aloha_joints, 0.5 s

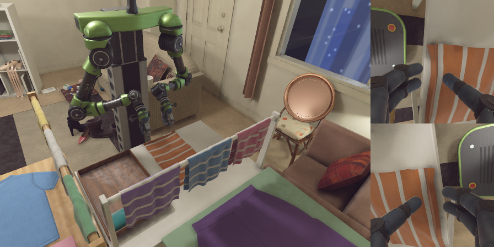R joints -67 -35 141 -51 -84 -112, 268 -83 71, 27 0 -96, -96 8 -27, 28, tips 0 -23 145, 12 22 147, -12 22 147. L joints -66 -37 142 -50 -80 -116, 268 89 72, 27 0 -96, 96 0 27, 28, tips 0 23 145, 12 -21 147, -12 -22 147. Torso joints 551. Base. Camera 1304 -609 1004, -63 50 -59, 60 80 5
[-1.157, -0.645, 2.475, -0.878, -1.394, -2.026, 0.22, 0.000, 0.023, 0.145, 0.012, -0.021, 0.147, -0.012, -0.022, 0.147, -1.172, -0.614, 2.459, -0.897, -1.460, -1.963, 0.22, 0.000, -0.023, 0.145, 0.012, 0.022, 0.147, -0.012, 0.022, 0.147, 0.551, 0.000, 0.000, 0.000]

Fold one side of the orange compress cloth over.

[-0.950, -0.577, 2.463, -0.734, -1.317, -2.219, 0.22, 0.000, 0.023, 0.145, 0.012, -0.021, 0.147, -0.012, -0.021, 0.147, -0.963, -0.553, 2.450, -0.758, -1.376, -2.144, 0.22, 0.000, -0.023, 0.145, 0.012, 0.021, 0.147, -0.012, 0.021, 0.147, 0.551, 0.000, 0.000, 0.000]
